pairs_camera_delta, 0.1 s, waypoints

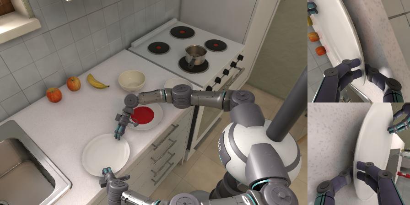R -156 155 944, -34 94 -7, -25 -16 -95, 0, tips 0 -8 95, 8 1 95, -8 0 95. L -186 272 834, -43 -9 90, 1 99 10, 0, tips 0 10 95, 8 -3 95, -8 1 93. Camera 812, -1 -69 -72

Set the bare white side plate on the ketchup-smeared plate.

R: position x=+1 y=-6 z=-5 rotation rx=-0.2 ry=+0.2 rz=+0.0 thumb thumb_x=+0 thumb_y=+24 thumb_z=-18 index index_x=+0 index_y=-18 index_z=-12 middle middle_x=+0 middle_y=-16 middle_z=-11 | L: position x=+1 y=-6 z=-4 rotation rx=+0.1 ry=+0.1 rz=-0.4 thumb thumb_x=+0 thumb_y=-24 thumb_z=-17 index index_x=+0 index_y=+20 index_z=-14 middle middle_x=+0 middle_y=+12 middle_z=-8
